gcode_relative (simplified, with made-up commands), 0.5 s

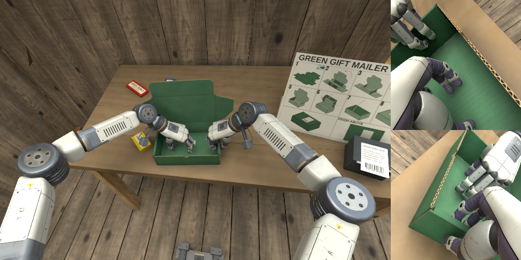R 607 -138 844, 3 3 -100, 0 100 3, 4, tips 16 35 123, 23 53 123, 1 54 122, -10 44 56, -22 42 51. L 612 14 817, 0 0 -100, 4 100 0, 51, tips 19 -13 124, 25 -81 125, 6 -78 125, -10 -41 65, -22 -39 59. Base. Camera 175 -156 1533, 59 13 -80, 9 -99 -10

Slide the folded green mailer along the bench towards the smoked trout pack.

T1 G91 G1 X0.0 Y0.0 Z0.0 A0.0 B0.0 C0.0 S0.0
T1 M100 (index) -0.5 -1.0 -0.6
T1 M100 (middle) 0.4 -1.3 -1.2
T2 G91 G1 X0.0 Y0.0 Z0.0 A0.0 B0.0 C0.0 S51.0
M100 (base) 106.1 -6.4 -7.2
